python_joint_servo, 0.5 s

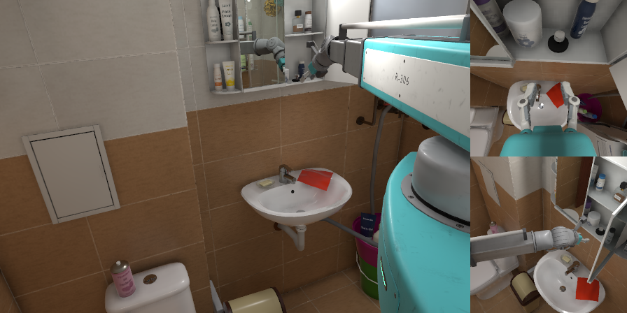R joints 72 155 199 30 -46 135, 422 -899 1333, 56 -55 -62, -66 -75 7, 38. Torso joints 955. Camera 172 364 1531, 40 -83 -38, -91 -40 -8
arm.servo_j([1.250, 0.155, 0.199, 0.522, -0.799, 2.359])
arm.gripper.move(0.038)
torso.move(0.955)

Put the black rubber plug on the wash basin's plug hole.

arm.servo_j([1.247, 0.178, 0.222, 0.497, -0.781, 2.475])
arm.gripper.move(0.036)
